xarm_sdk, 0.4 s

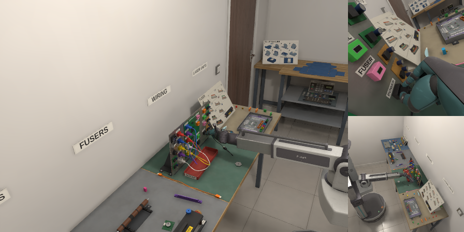R 837 -316 947, 88 -23 -41, -31 -94 -13, 0, tips 11 38 121, 16 62 122, 7 33 70, -8 29 64, -17 31 56. Base. Camera 428 1258 1964, 34 -81 -47, -93 -35 -6
arm.set_servo_cartesian([837.2, -315.8, 946.9, -162.1, -64.4, -34.2])
arm.set_gripper_position(0)
arm.move_thumb(11.1, 37.7, 121.1)
arm.move_index(15.7, 62.1, 122.2)
arm.move_middle(6.9, 32.8, 70.2)
arm.move_ring(-7.6, 29.0, 63.7)
arm.move_little(-17.0, 31.0, 56.4)
base.move(0.0, 0.0, 0.0)

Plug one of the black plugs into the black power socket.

arm.set_servo_cartesian([836.6, -315.3, 947.2, -162.2, -64.3, -33.9])
arm.move_thumb(16.4, 47.5, 118.2)
arm.move_index(17.8, 50.1, 119.2)
arm.move_middle(6.9, 32.8, 70.0)
arm.move_ring(-8.2, 29.0, 63.2)
arm.move_little(-16.2, 31.4, 57.7)
base.move(0.0, -0.1, 0.0)
